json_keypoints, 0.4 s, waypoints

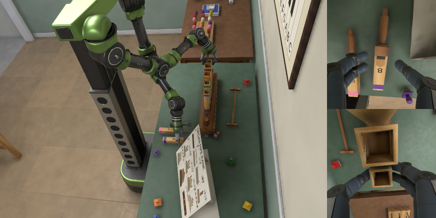R 482 280 261, -1 1 -100, -100 0 1, 28, tips 0 -23 144, 12 22 145, -12 22 146. L 321 -171 67, 0 0 -100, 1 -100 0, 48, tips 0 33 146, 12 -32 147, -12 -32 147. Base. Camera 583 -1117 1481, -21 62 -76, 98 16 -14
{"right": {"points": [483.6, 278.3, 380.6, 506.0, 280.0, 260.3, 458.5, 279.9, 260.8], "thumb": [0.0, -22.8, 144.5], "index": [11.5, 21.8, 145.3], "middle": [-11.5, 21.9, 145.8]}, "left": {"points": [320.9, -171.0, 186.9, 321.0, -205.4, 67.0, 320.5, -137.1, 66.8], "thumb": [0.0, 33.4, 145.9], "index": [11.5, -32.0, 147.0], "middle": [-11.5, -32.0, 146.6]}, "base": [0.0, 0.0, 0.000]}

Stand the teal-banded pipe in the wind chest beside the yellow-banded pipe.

{"right": {"points": [483.8, 278.4, 380.8, 499.6, 280.0, 260.6, 464.8, 279.9, 261.1], "thumb": [0.0, -23.9, 144.5], "index": [11.5, 22.9, 145.3], "middle": [-11.5, 22.9, 145.8]}, "left": {"points": [321.5, -170.0, 154.8, 321.7, -204.2, 34.8, 321.1, -136.3, 34.7], "thumb": [0.0, 33.2, 145.9], "index": [11.5, -32.6, 147.0], "middle": [-11.5, -31.8, 146.6]}, "base": [-0.2, 0.1, 0.000]}
